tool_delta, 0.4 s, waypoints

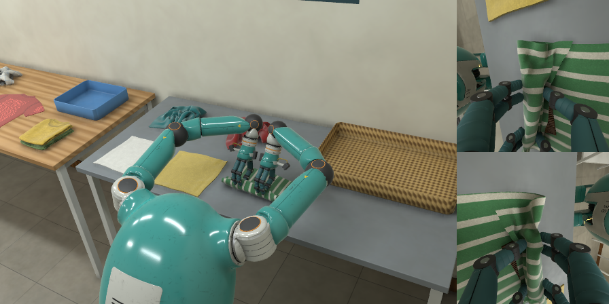R 26 1116 1364, -30 88 -38, -52 -48 -70, 18, tips 0 -18 145, 12 17 146, -12 18 146. L -57 1116 1426, -28 88 -38, 53 47 71, 28, tips 0 23 145, 12 -23 146, -12 -22 146. Base. Camera 1153, -5 56 82, 100 10 0

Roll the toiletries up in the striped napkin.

R500499499476500500485t500502500i500499499m500497499 L501501502524500500498t500498500i500501500m500500500 B500500500
